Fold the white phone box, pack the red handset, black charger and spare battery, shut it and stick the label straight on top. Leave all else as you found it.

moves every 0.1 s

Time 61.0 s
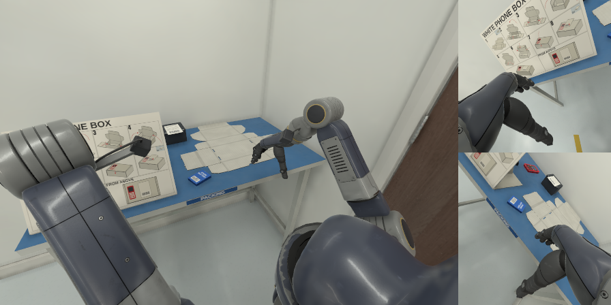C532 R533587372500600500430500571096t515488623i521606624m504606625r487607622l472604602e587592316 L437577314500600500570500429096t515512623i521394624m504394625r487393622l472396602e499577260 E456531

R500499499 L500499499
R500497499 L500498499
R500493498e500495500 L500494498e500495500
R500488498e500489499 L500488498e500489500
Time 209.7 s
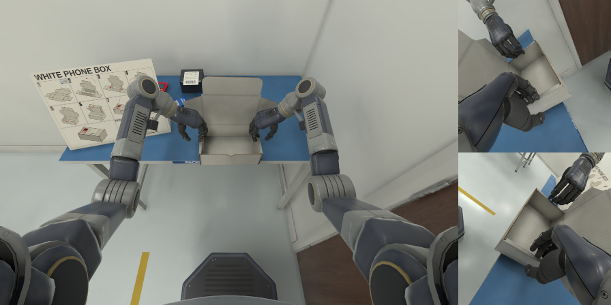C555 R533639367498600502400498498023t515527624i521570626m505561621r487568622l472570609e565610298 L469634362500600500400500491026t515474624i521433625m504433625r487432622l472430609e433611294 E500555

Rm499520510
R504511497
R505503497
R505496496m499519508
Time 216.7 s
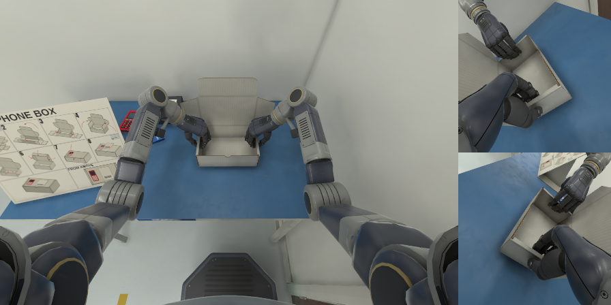C555 R528645361500600500400500498004t515540622i519558624m504559624r487559622l472559609e562614291 L472645361500600500400500499004t515462622i522443624m504442624r488442621l475442609e434612290 E500555

Lt503467482i497519491l500499500 B519493500
Lt505467482i498518491l499499500 B510497500
hold
R498497497500501500500 Li501517492l498500500
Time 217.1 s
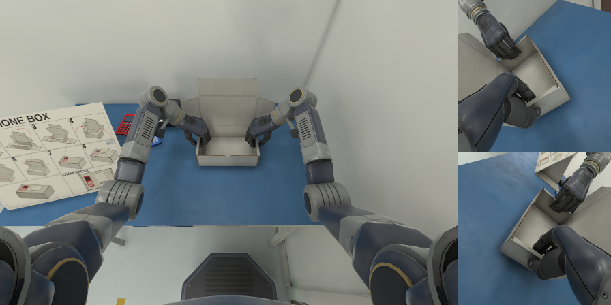C555 R529645361500600500400500499004t515540622i519558624m504559624r487559622l472559609e563614293 L472645361500600500400500499004t513461622i516443624m504442624r488442621l474441609e434612292 E500555

R498498498 Li504515494
hold
Li500517492
hold
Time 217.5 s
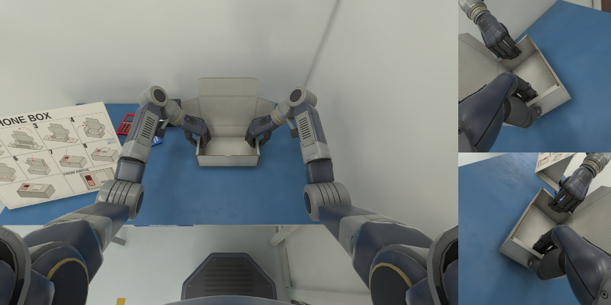C555 R529645362500600500400500499004t515540622i519558624m504559624r487559622l472559609e563614293 L472645362500600500400500499004t515461622i521443624m504442624r488442621l473441609e434612292 E500555

hold
hold
hold
hold
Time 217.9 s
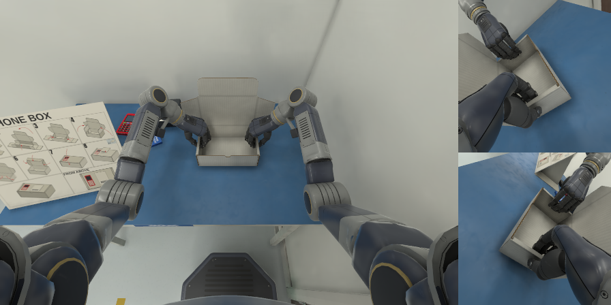C555 R529645362500600500400500499004t515540622i519558624m504559624r487559622l472559609e563614293 L472645362500600500400500499004t515461622i520443624m504442624r488442621l473441609e434612293 E500555

R499500500t502517493i501491497m500496499r500498499 Lt503482493i500509497m500503499r500502500
Rt500501500i500499500m500499500r500499500l500500501 L502500499t501500500i500501500m500501500r500501500
R499500499t500499500i500502500m500501500r500502500l500502500 L501501499t500501500i500499500m500499500r500498500l500498500
Ri499500500r500501500l500501500 Lr500499500l500499500
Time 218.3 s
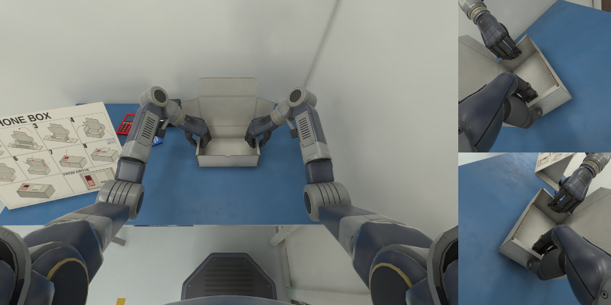C555 R528645362500600500400500499008t515537623i519559624m504559624r487560622l472560610e563614293 L472645362500600500400500499008t515464623i520442625m504441624r488441622l473440609e434612293 E500555

R500497498t500500499i500501500m500502500r500502500l500502499 L501496498t500499499i500498500m500498500r500498500l500498500
R500492498t500499499i500502500m500503500r500503500l500503500 L501490498t500501499i500497500m500497500r500497500l500497500
R500481497t500490500i500509500m500507500r500509500l499511500 L500480497t500509500i500491500m500492500r500491500l500491500
R498472496i501507501m500504501r500506500l500508500 L498471495501499500500t500509501i500494501m500495501r500494500l500493500
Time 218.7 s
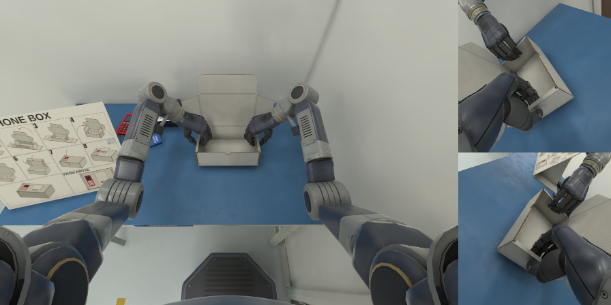C555 R528640361500600500400500499018t515531623i519564624m504564624r487565622l472566610e563614294 L472639361500600500400500499018t515469623i520436624m504436624r488435622l473434609e434612293 E500555

R491472495500505500500t501484501i501514501m500511501r500510500l500511500 L493473492502495503500t500512501i500492501m500492501r500492500l500491500
R482476494500510500500t500494501i502505501m500505501r500505500l501505500 L487480488503490507500t500506501r500495500
R472483493500516500500t500489501i501512500m500512500r500511500l500511500 L480487484504485510500t500507501i500493500m500492501r500492500l500492500
R463489492500520500500t500497501i501503500m500504500r500504500l500504500 L475492482505482512500t500503500i501496500m500496500r500496500l500496500
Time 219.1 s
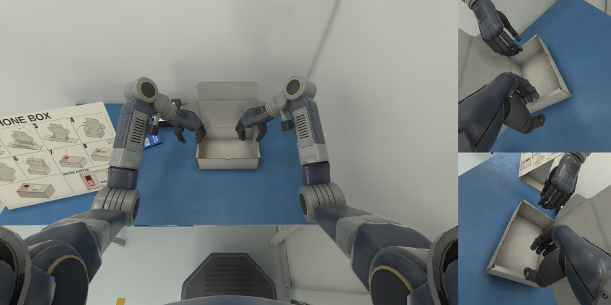C555 R519631359500600500402500518041t515519624i521576625m504574625r487575622l472577610e560615293 L465631356488599505402489481035t515479624i520429625m504428625r488427622l473425609e432615289 E500555

R458493493500522500500t500490500i500511500m500511500r500511500l500510500 L472495482506480513500t500507500i501492500m500492500r500493500l500493500
R457495494500523500500t500498500i500502500m500503500r500502500l500504500 L472496481506479513500t500503500i500497500m500497500r500498500l500498500
R458497495500523500500t500490500i500510500m500510500r500510500l500510499 L472496481506479513500t500508500i500491500m500492500r500492500l500492500
R458498497501523500500t500484500i500515500m500515500r500515500l500514497 L473496482506480514500t500503500i500497500m500497500r500497500l500497500
